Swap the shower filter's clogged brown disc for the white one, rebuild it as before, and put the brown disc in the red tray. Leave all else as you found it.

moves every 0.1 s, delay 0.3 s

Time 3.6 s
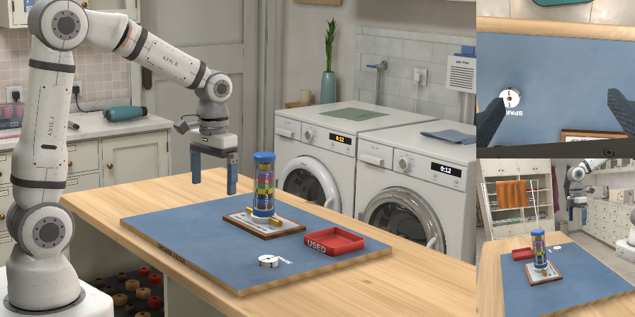C514 R491617662501600500431500572110e418522618

hold
R500497500
R500491500e500491500
R500483500e500482500
R500476500e500476500
R500472500e498477499
R500474500e499478499
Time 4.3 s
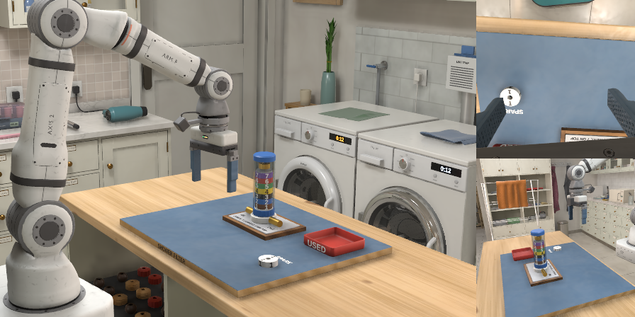C514 R491614662501600500431500572110e418519617

R500477500e500478500
R500479500e500478500
R500479500e500478500
R500480500e501478500
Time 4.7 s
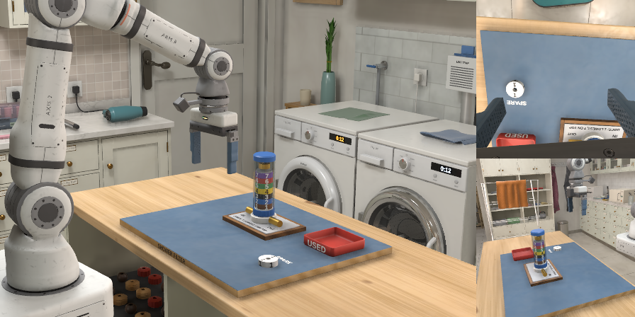C514 R491604662501600500431500572110e417512617

R500485500e502479501
R500493500e502487501
hold
hold
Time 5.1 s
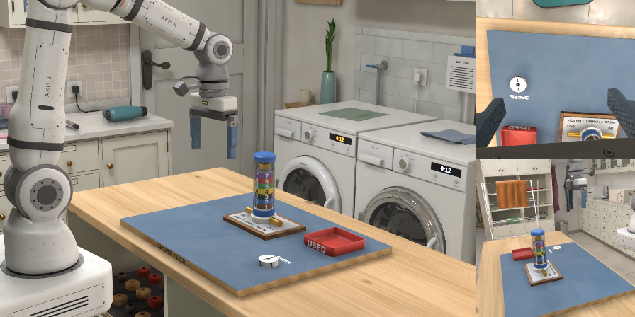C514 R491595662501600500431500572110e418501617

hold
hold
R503498509500504500500
R506497519500508500500
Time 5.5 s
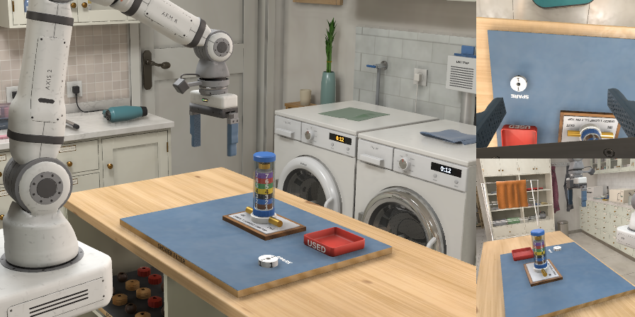C514 R491595662501600500431500572110e418499618

R511496532500514500500
R514496542500518500500
R517495549500521500500
R517494552500522500500
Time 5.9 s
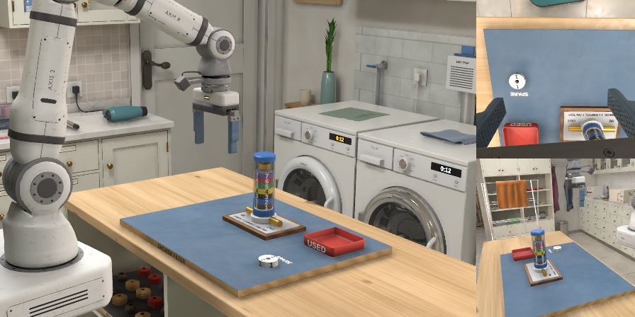C514 R493594669501600500439500579110e422500621

R518494553500523500500
R517494553500523500500
R517494553501523500500
R517494552501522500500
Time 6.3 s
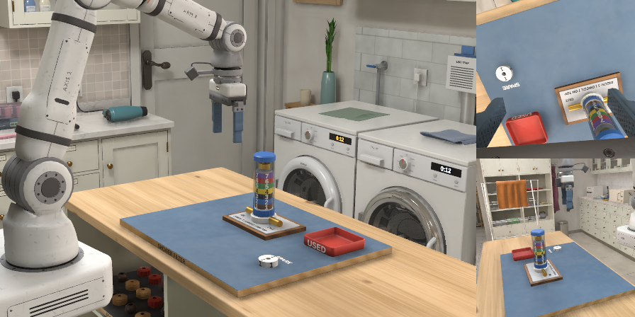C514 R499592687501600499462501592110e429503629

R517494549501521500500
R516495546500520500500
R512496535500516500500
R507498524500510500500
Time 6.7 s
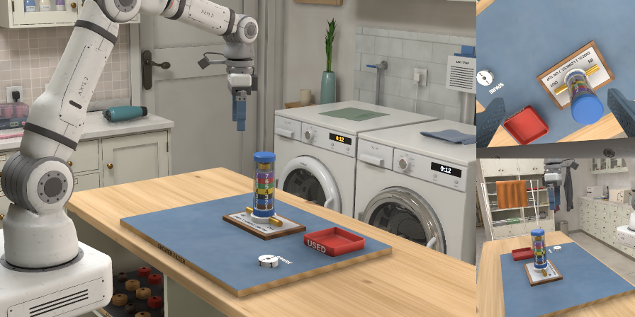C514 R506589709500600500493500600110e440511643

R503498511501505500500
hold
hold
hold
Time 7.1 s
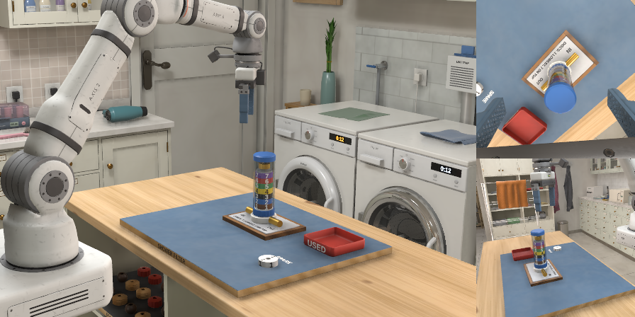C514 R510588722500600499513501599110e447519655

hold
R502503500500507499472
R505507499500515499500
R509513498500526500500
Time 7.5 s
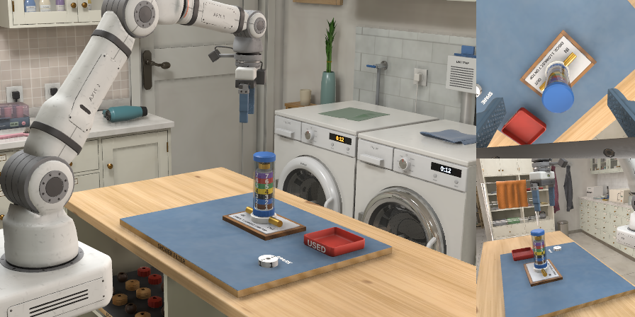C514 R510588722500600500514500599110e447519655

R512518498500534500500
R514521498500542500500
R514523497500546500500
R515523497500548500500
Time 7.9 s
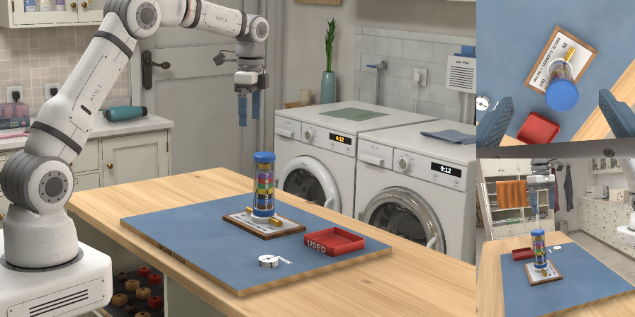C514 R512592722500600500539500592087e448520655

R515524497500548500494
R513526498500547500500
R509528498499544500500
R504526499499537499500
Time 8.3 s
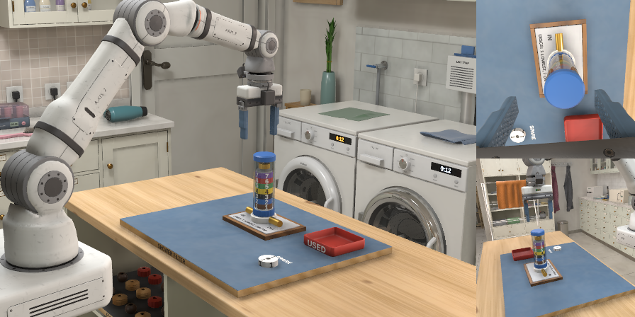C514 R518601721500600500586500550082e453524657

R501523500500529499500
R499518500500517499500
R500515499500508500500
R500509500
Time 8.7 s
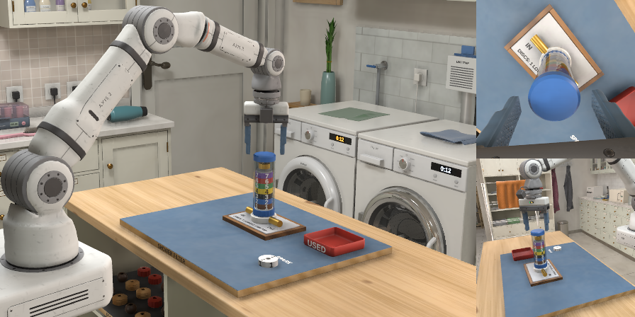C514 R522612721500600500600500495076e457528659

R500503500500501500500
hold
hold
R499500500
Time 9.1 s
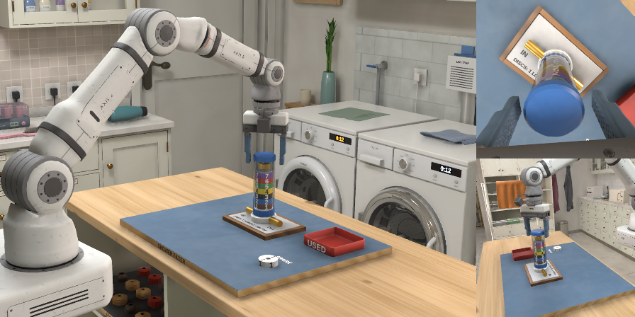C514 R522617721500600500599500483076e458529660

R499500500500500500470
hold
hold
hold
hold
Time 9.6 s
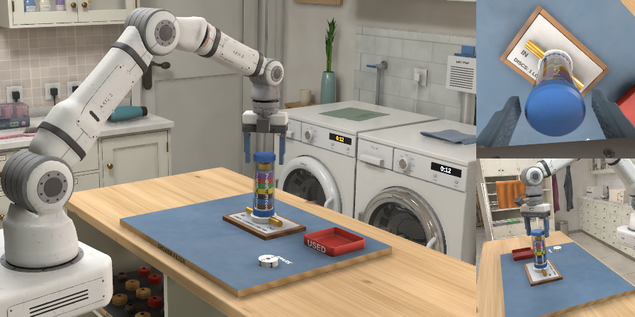C514 R521617721500600500599500483069e458529660

R500500499
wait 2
R500500499500477500500
R500500499500453500500
R500500499501440500500
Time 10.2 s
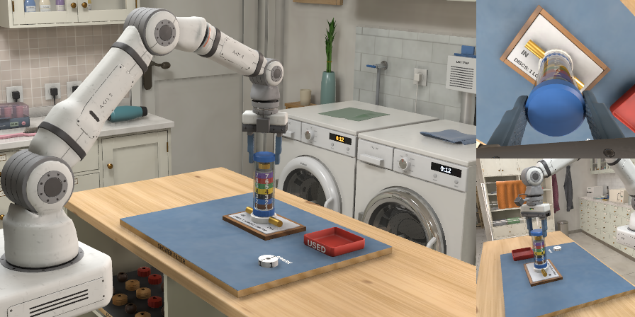C514 R521617721500600500599500483056e458529660

R500500499501439501500
R500500499500440501500
R500500499500440501500
R500500499500440501500
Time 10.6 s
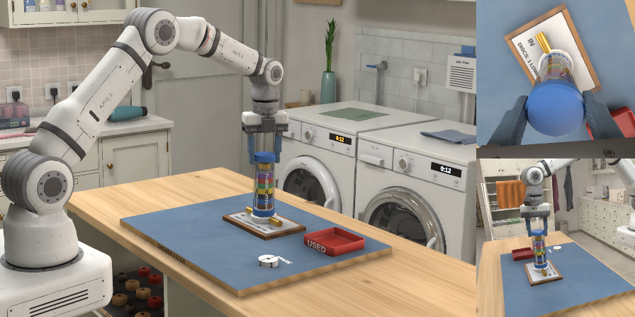C514 R521617721501600500594500533056e457529660

R500500499500441501500
R500500499500441501500
R500500499500441501500
R500500499500441501500
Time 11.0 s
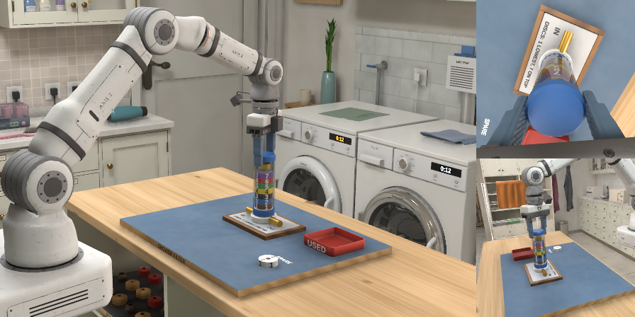C514 R521617721501600500538500592056e457529660

R500500500500441501500
R500499500499440501500
R500499500499440501500
R500499500499441501500
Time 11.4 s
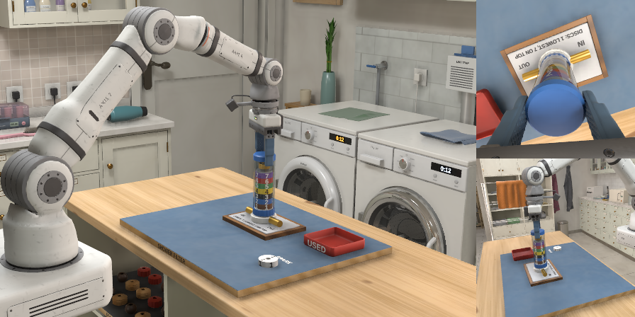C514 R521617721501600500458500591056e457528660

R500499500499441501500
R500499500499441501500
R500499500499440501500
R500499500500440501500
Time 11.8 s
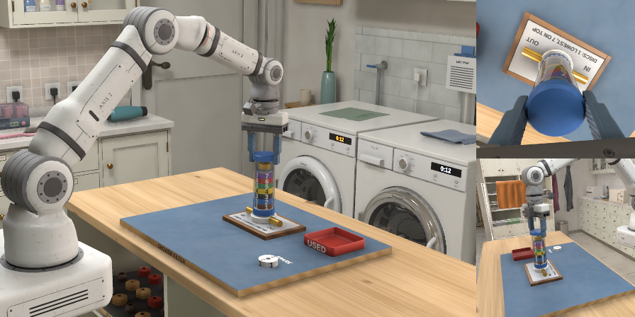C514 R521617721501600501402501520056e457529660

R500499500500441501500
R500499500499441501500
R500499500499441500500
R500499499500441500500
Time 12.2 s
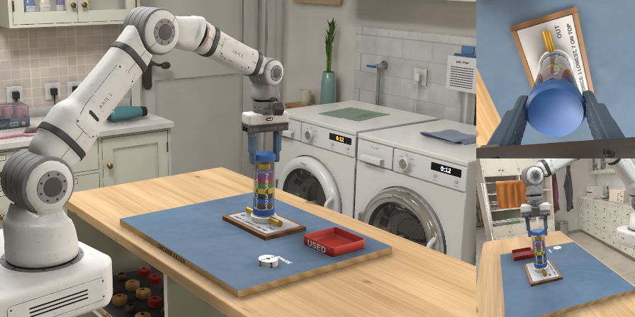C514 R521617721501600501414501449056e457529660

R500499499500444500510
R500499499499463500508
hold
hold
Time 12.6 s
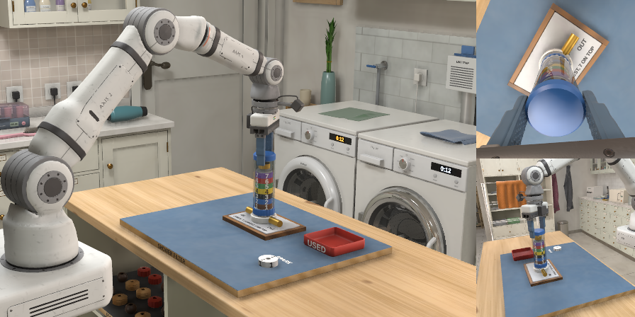C514 R521617721500600501480501402056e457529659

R499501500500504500500
R499500500500523500500
R500500500500545500500
R500500500500557500500
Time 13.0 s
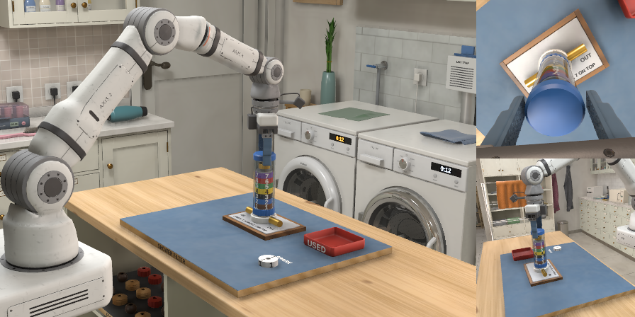C514 R522616720501600500512500401064e457529660

R500500500500559500500
R500499500500559500500
R500499500500559500500
R500500500500559500500
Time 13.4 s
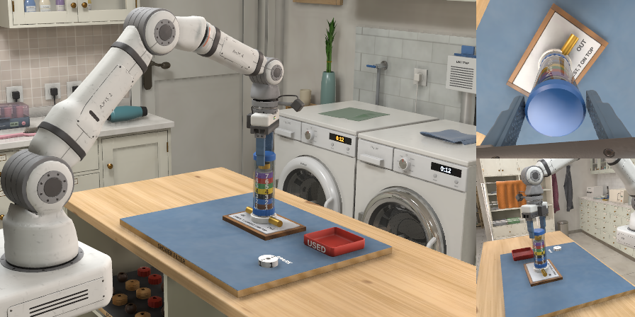C514 R521617720500600500452500412064e457529660

R500500500500559500500
R499500500499559500500
R499500499499559500500
R500500500500560500500
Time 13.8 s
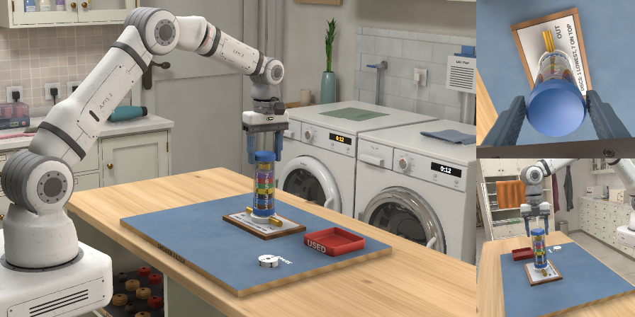C514 R521617721500600500406500466064e458529660

R500500500500560500500
R500499500500559500500
R500500500499559500500
R500500500499559500500
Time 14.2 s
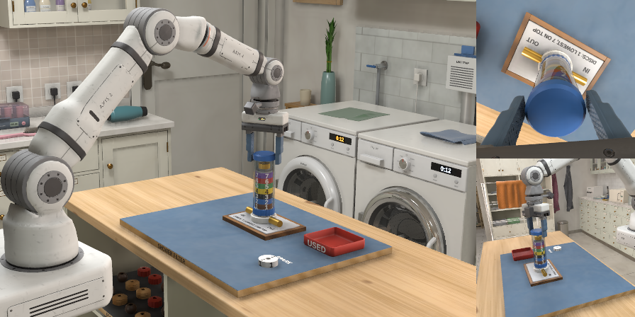C514 R521617721500600500412500547064e457529660

R500500499500559500500
R500499500500559499500
R500499499500559499500
R499500500500559500500
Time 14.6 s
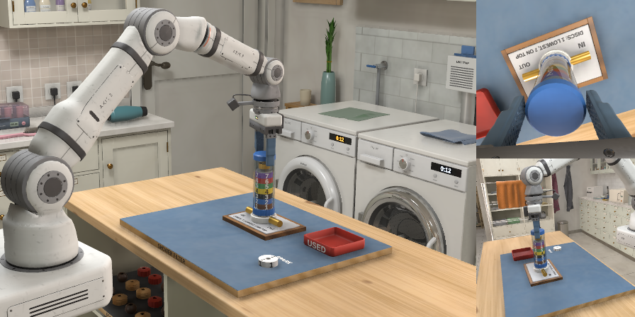C514 R521617721500600500475500597064e458529660

R500500500500559500500
R500500500500560500500
R500500500500560500500
R499500500500559500500
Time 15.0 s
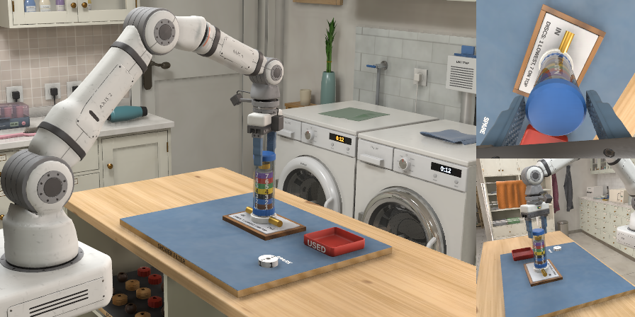C514 R521617720500600500555500584064e457529660

R500499500499555500500
R500499500499536500500
R500500500500515500500
hold
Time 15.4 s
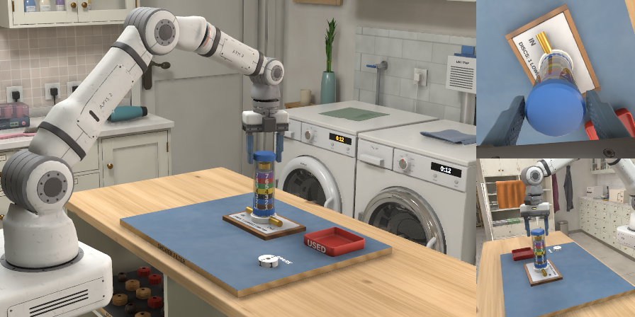C514 R521617721500600500600500505064e458529660

R500500499500500500482
hold
R500500500
hold
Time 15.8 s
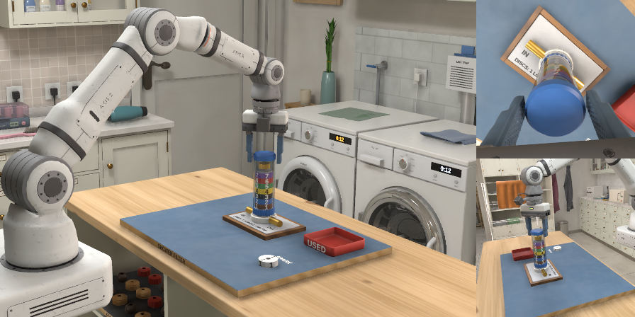C514 R521617721500600500599500483064e458529660

hold
hold
hold
hold
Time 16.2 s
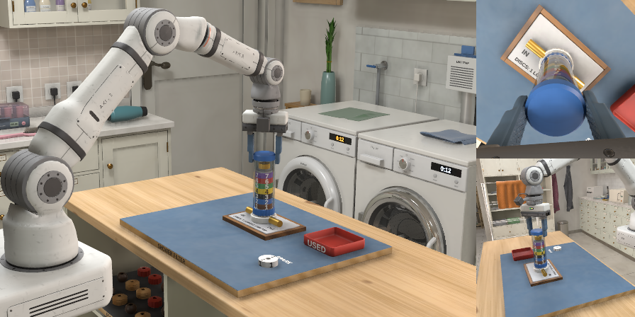C514 R521617720500600500599500483057e458529660

R500499500500477500500
R500499500501453500500
R500499500501441500500
R500499500501441500500
R500499500501441500500
R500499500501441500500
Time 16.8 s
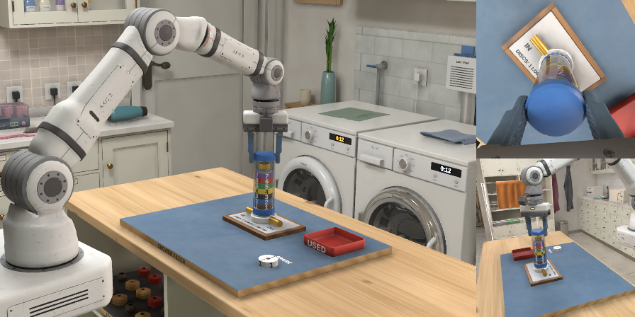C514 R521617720500600499597500524057e458529660

R500499500501441501500
R500499500501441501500
R500499500501441501500
R499499500501441501500
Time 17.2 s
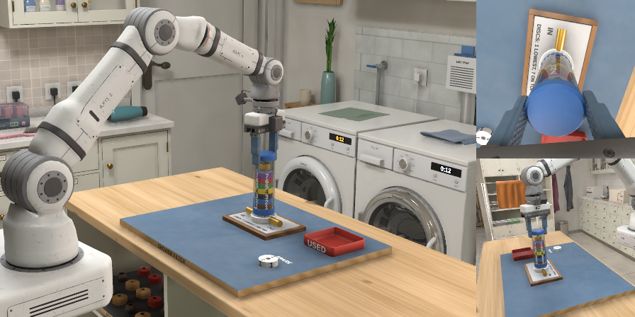C514 R521617721501600499548500588057e457529660

R499499500500440501500
R499499500500440501500
R499499499500441501500
R500499499500441501500
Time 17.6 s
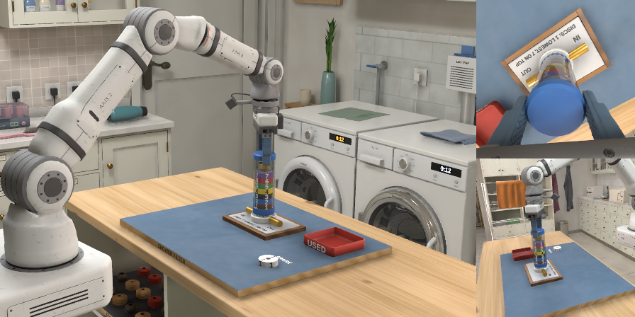C514 R521617721501600500468501595057e457529660

R500499499500441501500
R500499499500441501500
R500499499500441501500
R500499499499440501500
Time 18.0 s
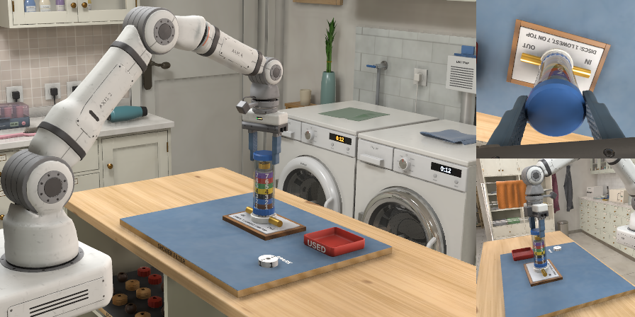C514 R521616721501600500413501549057e457528660

R500499499499440501500
R500499499499441501500
R500499499499441501500
R500499499499441501500
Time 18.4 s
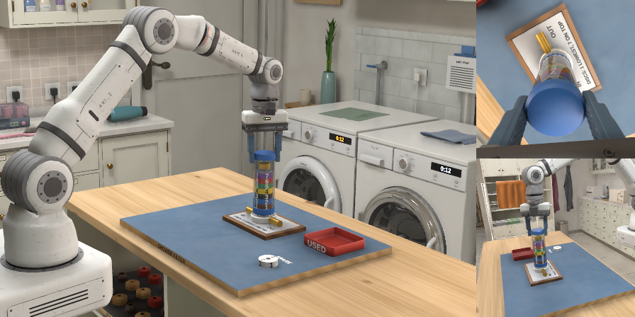C514 R521616721501600501405501468057e457528659

R500499499499441501500
R500499499499444501510
R500499499499463500508
hold
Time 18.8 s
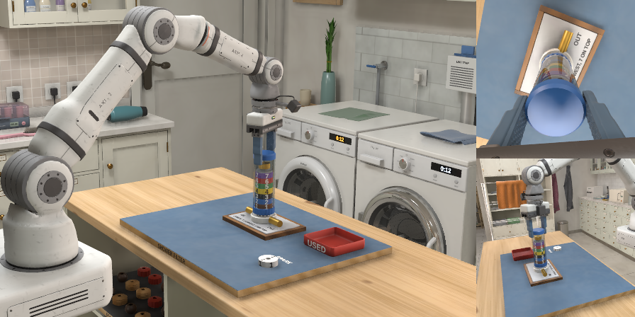C514 R521616721501600501460501408057e457528659

hold
R500500500499504501500
R500500500499523501500
R500500500500544500500
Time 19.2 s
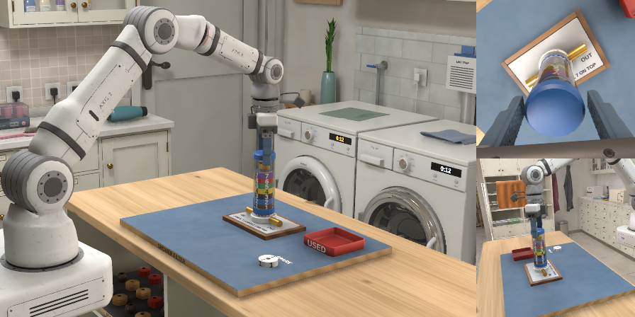C514 R521616720501600501512500401067e457528659

R499499500500557499500
R499499500500559500500
R500500500500559500500
R500501500500559500500
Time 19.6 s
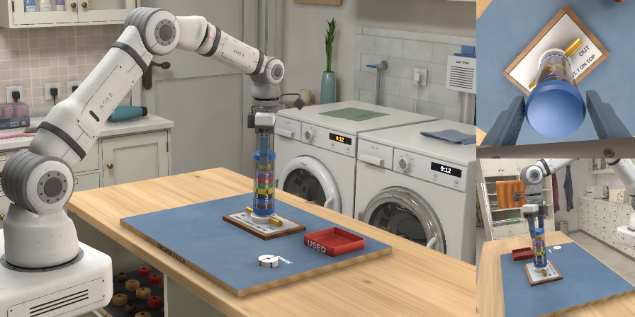C514 R522616721500600500482500402065e457529660

R500500499499559500500
R499499500499559500500
R500500500500560500500
R500500500500560500500
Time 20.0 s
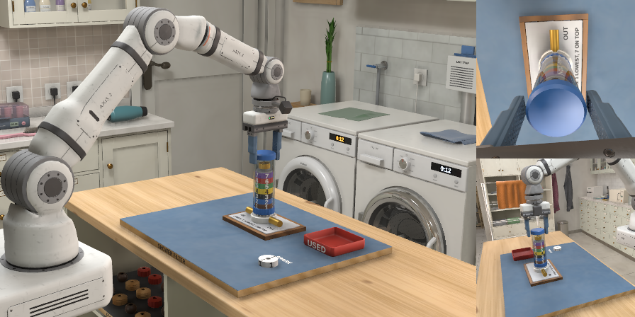C514 R521616721500600500415500447065e457529659

R500499499500559500500
R500499500500559500500
R500500500500559500500
R500500500499559500500
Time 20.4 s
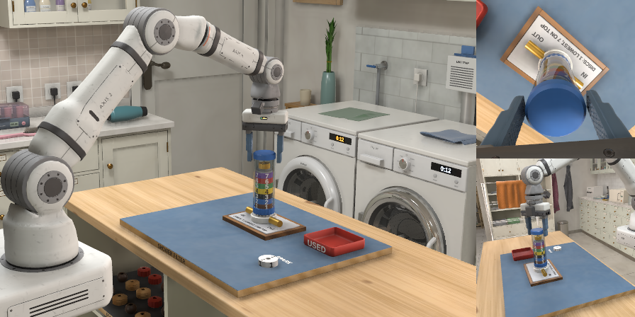C514 R521616721500600500404500528065e457529660

R500500500499559500500
R500500500500559500500
R499500500500559499500
R500499499500559500500
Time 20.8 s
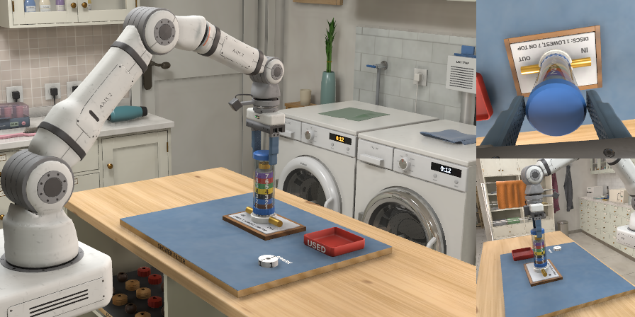C514 R521616720500600500465500594065e457529660

R500499500500559500500
R500500500500560500500
R499500500500560500500
R499500500500559500500
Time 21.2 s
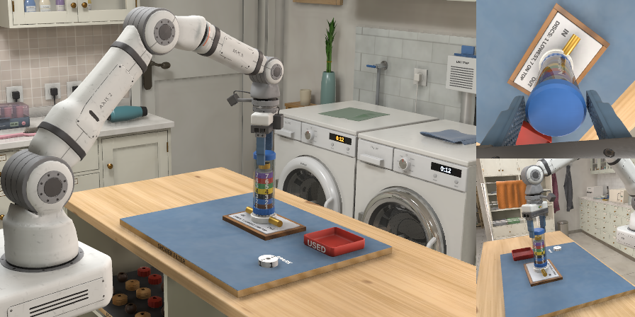C514 R521616721500600500546500589065e457529660

R500500500499559500500
R500500500499555500500
R500500500500536499500
R500499499500515499500
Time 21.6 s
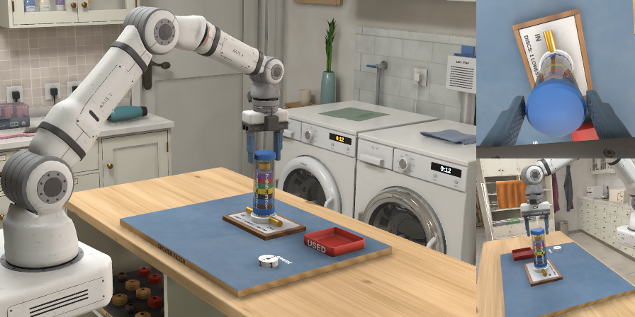C514 R521616721500600500597500526065e457529660

R500499499
R500500500500500500482
hold
hold
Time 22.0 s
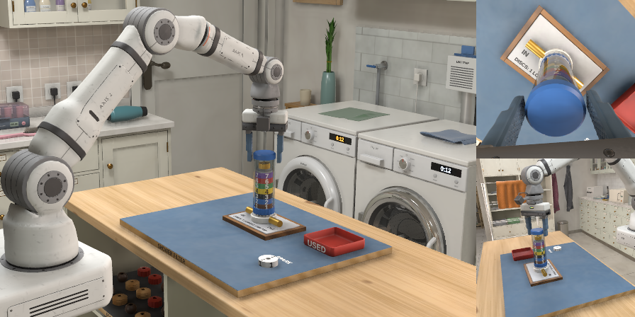C514 R521616720500600500599500483065e457529660

hold
hold
hold
hold
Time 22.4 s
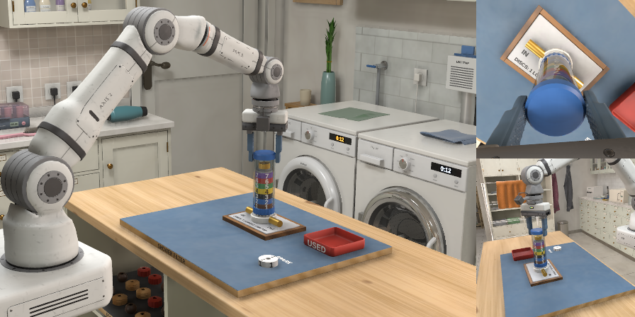C514 R521616720500600500599500483057e457529660

hold
R500499500500477500500
R500499500500454500500
R500499500500441501500
R500499500500441501500
R500499500500441501500
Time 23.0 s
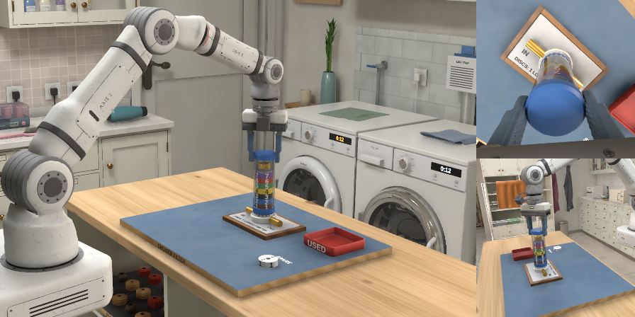C514 R521616720500600500600500493056e457529660

R500499500500441501500
R500499500500440501500
R500499500500440501500
R499499500500441501500
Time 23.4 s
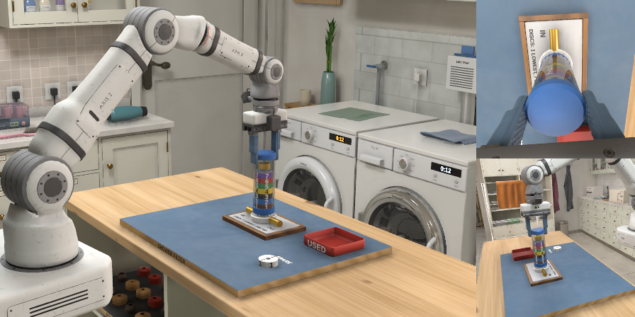C514 R521616721501600500573499569056e457529660

R499499500500441501500
R499499499500441501500
R499499499500441501500
R500499499499441501500
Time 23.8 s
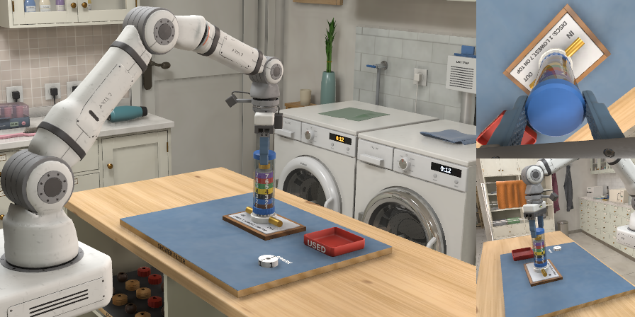C514 R521616721501600500488500599056e457528659

R500499499499440501500
R500499499499440501500
R500499499500441501500
R500499499500441501500
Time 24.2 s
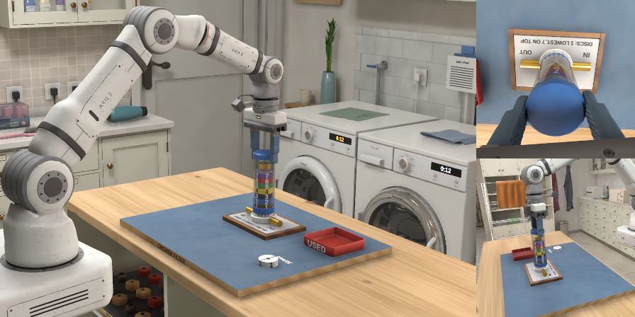C514 R521616721501600500418500558056e457528659

R500499499499441501500
R500499499500441500500
R500499499500441500500
R500499499500440500500
